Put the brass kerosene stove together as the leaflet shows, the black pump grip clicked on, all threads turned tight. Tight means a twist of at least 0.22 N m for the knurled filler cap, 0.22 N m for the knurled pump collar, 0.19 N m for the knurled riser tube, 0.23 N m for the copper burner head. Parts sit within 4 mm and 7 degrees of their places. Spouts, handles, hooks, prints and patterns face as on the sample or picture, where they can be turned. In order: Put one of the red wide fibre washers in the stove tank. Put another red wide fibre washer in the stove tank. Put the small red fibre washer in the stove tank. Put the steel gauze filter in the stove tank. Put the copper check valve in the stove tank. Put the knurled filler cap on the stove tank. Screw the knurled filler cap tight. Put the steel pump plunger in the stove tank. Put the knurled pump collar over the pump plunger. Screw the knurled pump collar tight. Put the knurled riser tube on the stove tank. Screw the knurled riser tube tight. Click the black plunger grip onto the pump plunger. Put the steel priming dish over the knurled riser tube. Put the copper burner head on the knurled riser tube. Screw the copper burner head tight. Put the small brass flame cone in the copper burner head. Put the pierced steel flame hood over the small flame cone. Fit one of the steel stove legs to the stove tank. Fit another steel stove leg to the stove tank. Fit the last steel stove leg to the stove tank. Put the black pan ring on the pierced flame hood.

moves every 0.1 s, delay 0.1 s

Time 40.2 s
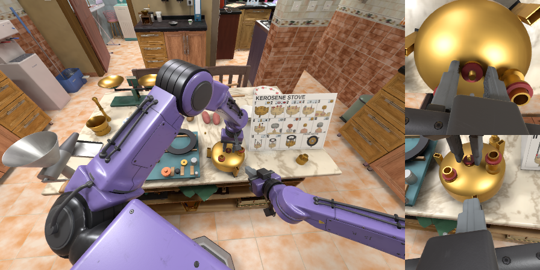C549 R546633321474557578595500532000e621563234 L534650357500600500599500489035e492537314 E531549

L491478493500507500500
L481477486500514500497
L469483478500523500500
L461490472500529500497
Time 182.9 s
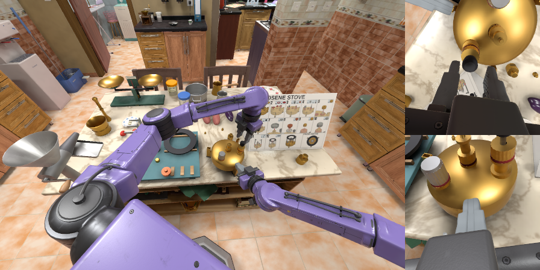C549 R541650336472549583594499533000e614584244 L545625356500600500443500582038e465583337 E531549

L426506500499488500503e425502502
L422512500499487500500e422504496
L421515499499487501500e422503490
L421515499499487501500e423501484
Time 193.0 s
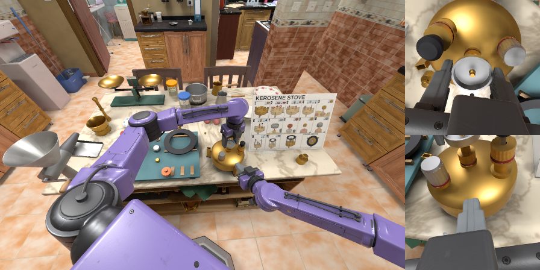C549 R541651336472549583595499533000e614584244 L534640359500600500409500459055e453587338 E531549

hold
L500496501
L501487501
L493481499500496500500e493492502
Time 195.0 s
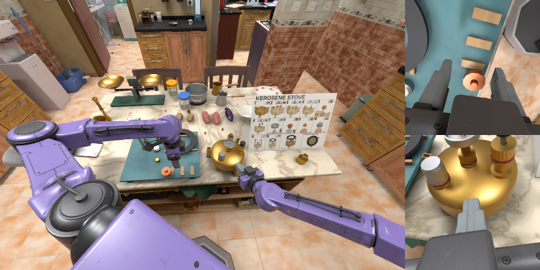C549 R542650336472549583594499533000e614584244 L470643336501600500517500401054e393573311 E531549

L464520487499478501500e480487466
L477517492499486501500e490490481
L488512497500493500500
hold
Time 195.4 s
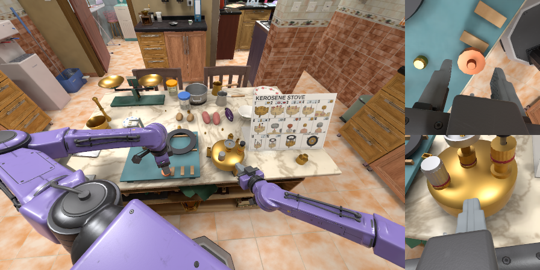C549 R541650336472549583595499533000e614584244 L458648332500600500539500408054e385570299 E531549

hold
hold
hold
L500508500
L500515500
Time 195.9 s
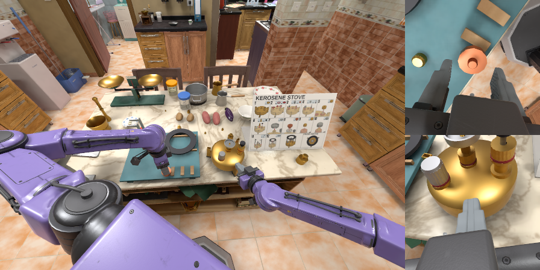C549 R541650336472549583595499533000e614584244 L458649332500600500541500409054e385568298 E531549

L500522500
L500525501
L500524501
L500521501
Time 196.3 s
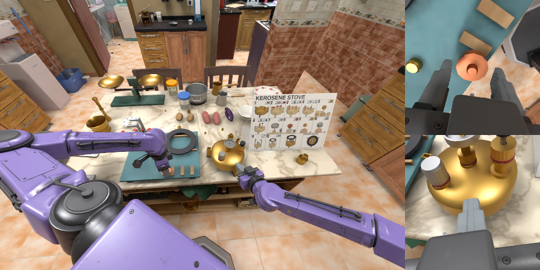C549 R541650336472549583595499533000e614584244 L458655332500600500541500409054e386569300 E531549

L501515500
hold
hold
L500502501
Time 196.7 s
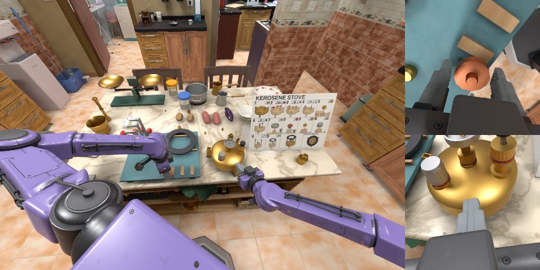C549 R541650336472549583595499533000e614584244 L458659332500600500541500409054e387571302 E531549

hold
L500501501500500500481
hold
hold
hold
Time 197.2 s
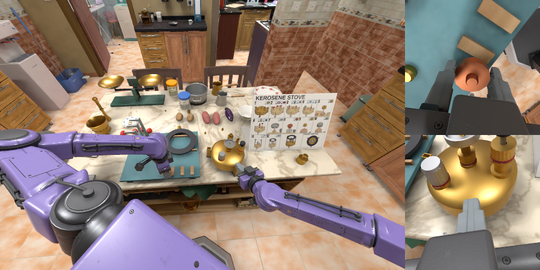C549 R541650336472549583595499533000e614584244 L458659332500600500541500409045e387571302 E531549

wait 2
L500492501
L501482501499499500500
L506469503499496500500
L513461505500492500500
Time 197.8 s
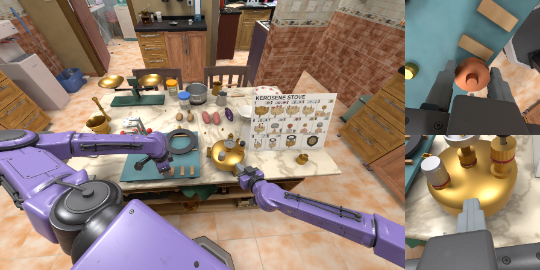C549 R541650336472549583595499533000e614584244 L458657332500600500541500409045e386570301 E531549

L526459510500484501500
L539462514500475501500
L550468519499467500500
L558474522500463500500
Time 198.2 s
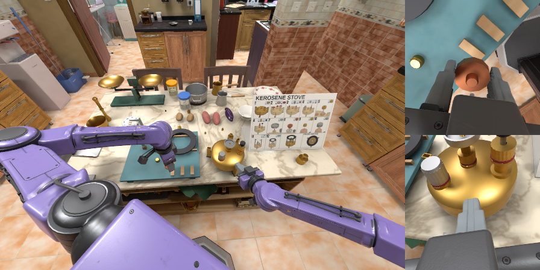C549 R542650336472549583595499533000e614584245 L465645334500600500556500417045e388571304 E531549

L561479523500460500500
L563482523500459500500
L564484523500458500500
L564484523500458499500e555509541
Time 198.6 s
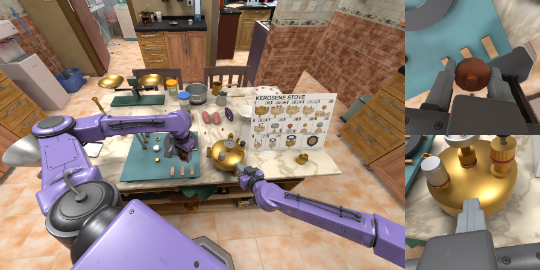C549 R541650336472549583595499533000e614584244 L483638341499600499584500445045e400576319 E531549

L564484523501458499500
L564484523501458499500
L564484523501458500500
L564484523500458500500e561495524
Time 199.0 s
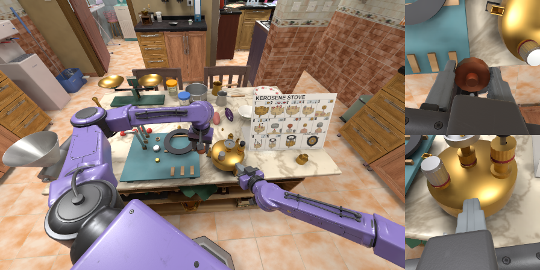C549 R541650336472549583595499533000e614584244 L502634347500600500599500485045e417578331 E531549

L564485523500458500500
L562486523500459499500
L558490522501461499500
L551495520501465499500
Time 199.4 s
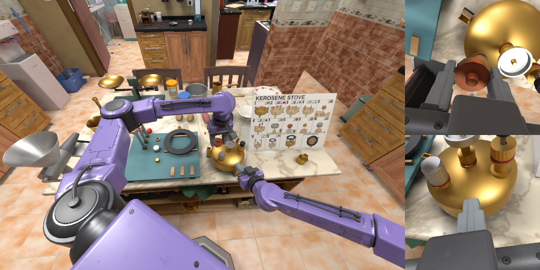C549 R541651336472549583595499533000e614584244 L520629354500600499596501528045e436576338 E531549

L540501516501473499500e541498503
L528507512501481499500
L516508507
L507506504500494500500
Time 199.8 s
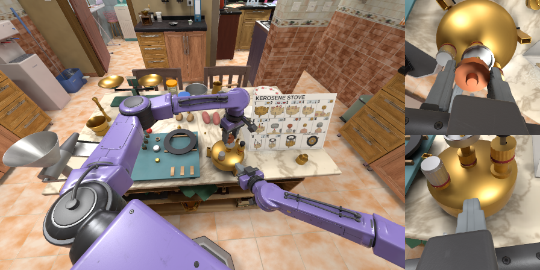C549 R541651336472549583595499533000e614584244 L533629358500600500585500553045e450574339 E531549

L503503503500498500500
hold
hold
L500501501
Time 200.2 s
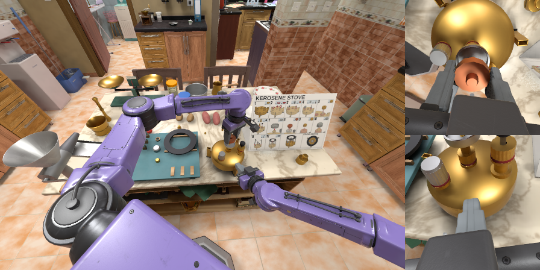C549 R541651336472549583595499533000e614584244 L534630359500600500583500556045e452574339 E531549

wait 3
L500503501
L500505501
L500507501
L500507501
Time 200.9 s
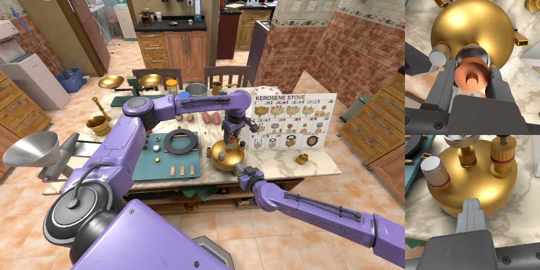C549 R541651336472549583595499533000e614584244 L534631359500600500583500556045e452575339 E531549

L500507501
L500507501
L500507501
L500507501
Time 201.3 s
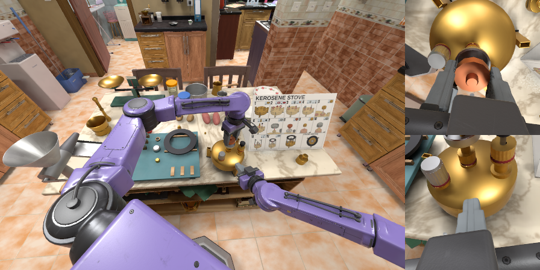C549 R541651336472549583595499533000e614584244 L534633359500600500583500556045e452575339 E531549

L500507501
L500506501
hold
hold
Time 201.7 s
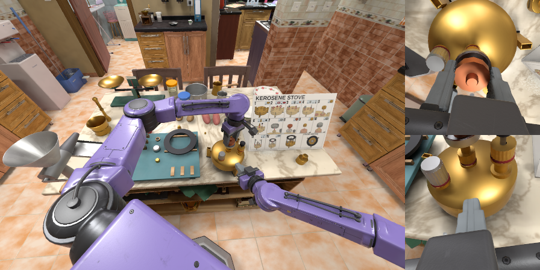C549 R541651336472549583595499533000e614584244 L534635359500600500583500556045e452576339 E531549

R500500501500500500500 L500500501
hold
hold
hold
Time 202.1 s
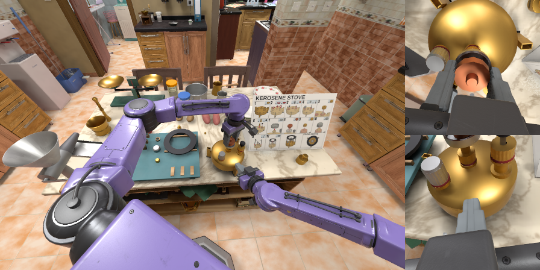C549 R541650336472549583595499533000e614584244 L534635358500600500583500556045e452576339 E531549

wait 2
R500503500 L500500501500522500500
R500505500 L500500501500545500500e498508499
R500507500 L500500501500565500500
R500509500 L500500501500574500500e499516498
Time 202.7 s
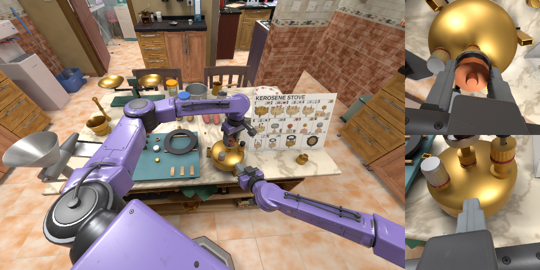C549 R541651336472549583595499533000e614584244 L534635358500600500590500543045e452576339 E531549

L500500501500577500500
L500500501500578500500e501517498
L500500501500579500500
L500500501500579500500e501515498
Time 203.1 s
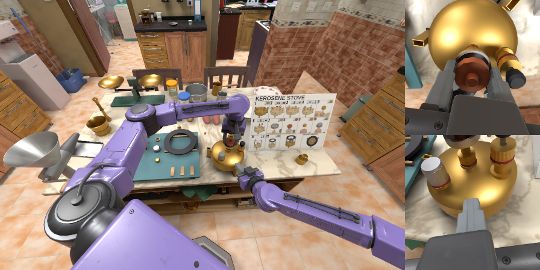C549 R541651336472547583595499533000e614585244 L534636359500600500595500468045e452581339 E531549

L500500501500579500500
L500500501500579500500e502516497
L500500501500579500500
L500500501500579500500e502518496
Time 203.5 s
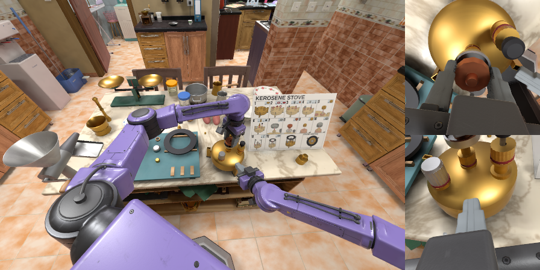C549 R541651336472547583595499533000e614585244 L534635359500600500543500409045e453585338 E531549

L500500501500579500500
L500500501500579500500e503516496
L500500501500579500500
L500500500500579500500e503515496
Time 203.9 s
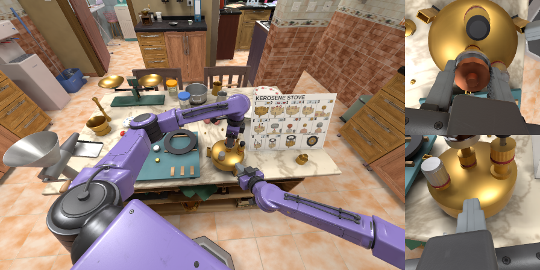C549 R541651336472547583595499533000e614585244 L534635359500600500464500407045e453590337 E531549

L500500500500579500500
L500500500500579500500e504516495
L500501500500579500500
L500501500500579500500e505516494
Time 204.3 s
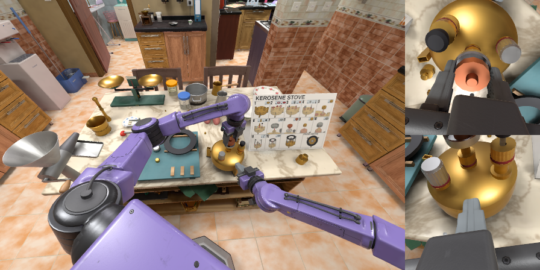C549 R541650336472547583594499533000e614585244 L534635359500600500408500462045e454593336 E531549

L500501500500579500500
L500501500500579500500
L500501500500579500500
L500501500500579500500e499500500
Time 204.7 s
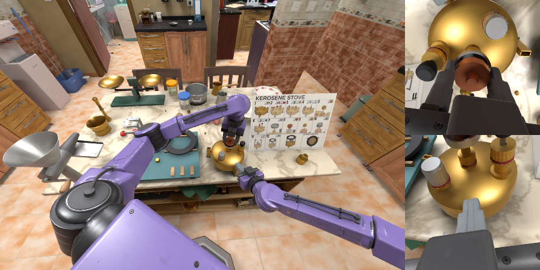C549 R541651336472547583594499533000e614585244 L534635359500600500409500541045e455598334 E531549

L500501500500579500500
L500501501500579500500e501504498
L500501501500579500500
L500501501500576500500e504513494
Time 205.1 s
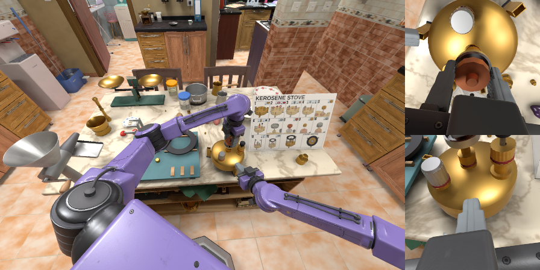C549 R541651336472547583594499533000e614585244 L534635359500600500466500594045e456598334 E531549

L500501501500557500500
L500501501500535500500
hold
hold
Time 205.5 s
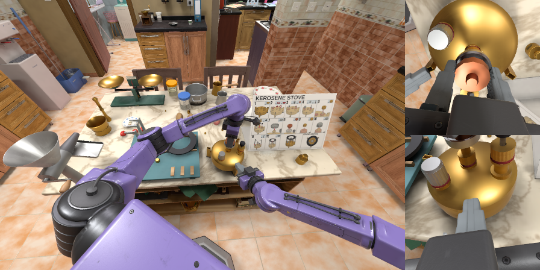C549 R541651336472547583594499533000e614585244 L534635359500600500531500595045e457601333 E531549

hold
hold
L500501501500500500510
L500501501500500500508
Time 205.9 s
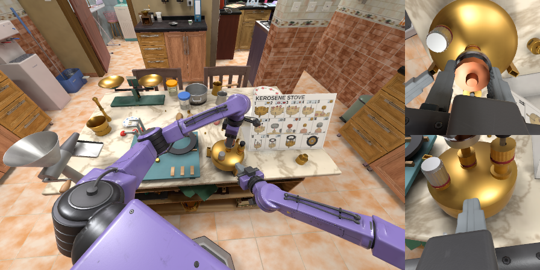C549 R541651337472547583594499533000e614585244 L534635359500600500536500593045e457601333 E531549

L500501501500496500500
L500501501500477500500
L500501501500455500500e496492504
L500501502500436500500
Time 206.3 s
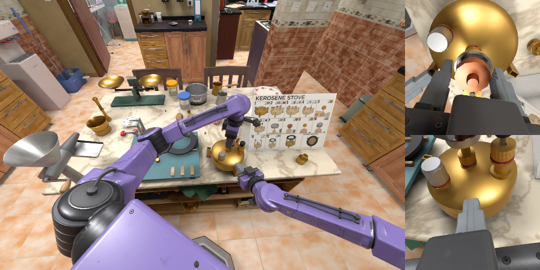C549 R542651337472547584595499533000e614585244 L534636359500600500534500594053e457601333 E531549

L500501502500426500500e495488505
L500501502500422500500
L500501502500420500500e495487505
L500501502500420500500
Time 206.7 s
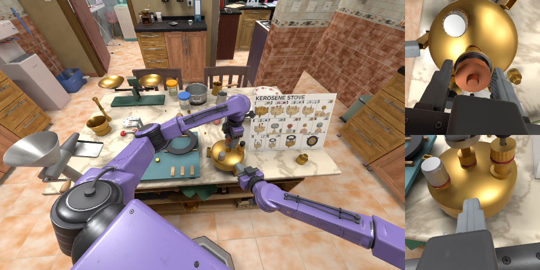C549 R542651337472547584595499533000e614585244 L534636359500600500465500594053e455597335 E531549

L501500501500420500500e496488504
L500501501500420500500
L500501501500420500500e497487504
L500501502500420500500
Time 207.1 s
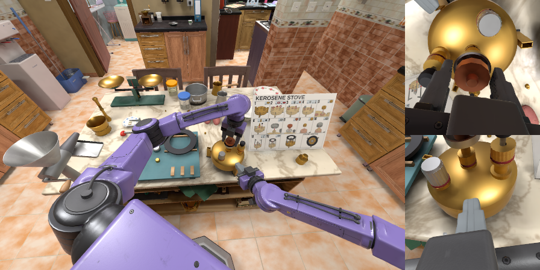C549 R541651337472547584595499533000e614585244 L534635359500600501407500538053e454593336 E531549

L500501502500420500500e498485504
L501500502500419499500e498485504
L500501502500419499500
L500501501500420500500e498486503
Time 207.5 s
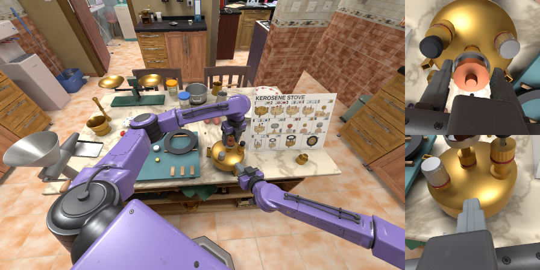C549 R541651337472547584595499533000e614585244 L534635359500600501409500458053e453588338 E531549

L500501501499420500500
L500501501499420500500e499488502
L500501502499420500500
L500501502500420500500e500487502
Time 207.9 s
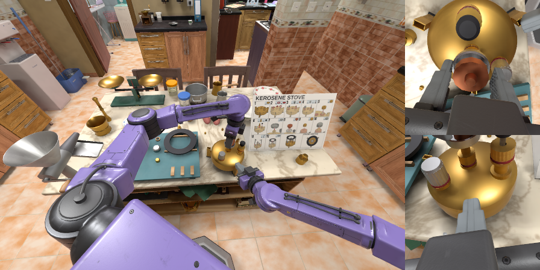C549 R541650337472547584595499533000e614585244 L534635359500600500469500405053e453584339 E531549

L501501502500420500500
L501501502500420500500e500486502
L501501502500420500500e498487501
L500501501500420500500
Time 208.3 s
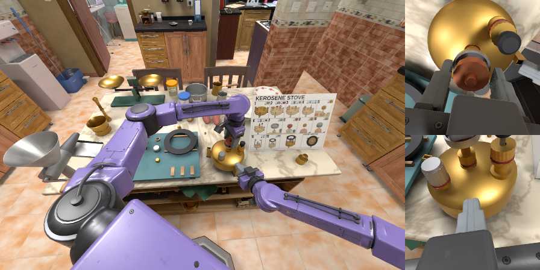C549 R541651337472547584595499533000e614585244 L534635359500600500549500413053e453580339 E531549

L500501501500420500500e500487501
L500500501500420500500
L500501502500420499500e500486501
L500501502500420499500
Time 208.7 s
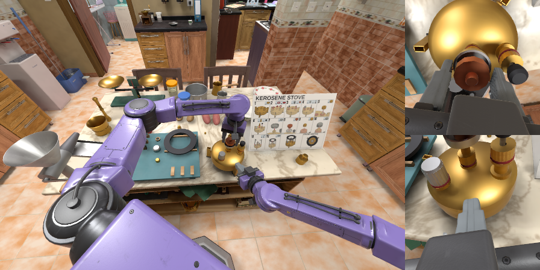C549 R542650337472547584595499533000e614585244 L534635359500600500597501476053e453575340 E531549

L500501502500423499500e500488501
L500501502499442500500
L501501501499465500500
hold
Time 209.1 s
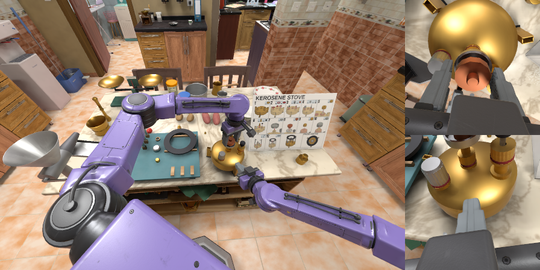C549 R542651337472547584595499533000e614585244 L534635359500600500586500552053e453571340 E531549

L500501501500495500485
hold
hold
hold
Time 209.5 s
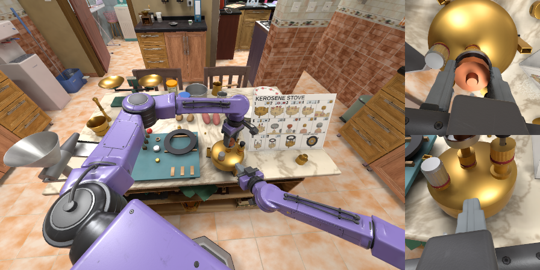C549 R541651336472547584594499533000e614586244 L534636359500600500578500563045e453571340 E531549

L500501501500504500500
L500501501500523500500
L500501501500545500490e500508500
Re498501503 L500501501500565500500e498513500
L500501501500575500500
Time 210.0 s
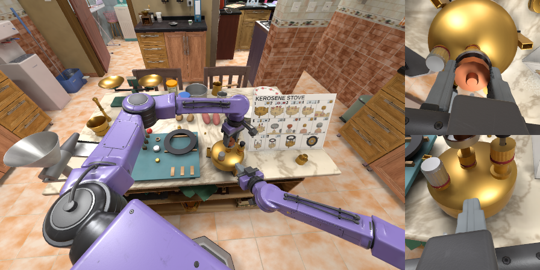C549 R541651336472547583594499533000e614586244 L534636359500600500587500550044e453571340 E531549

L500501501500578500500e497518499
L500501501500579500500
L500501501500580500500e500518499
L501501501500580500500
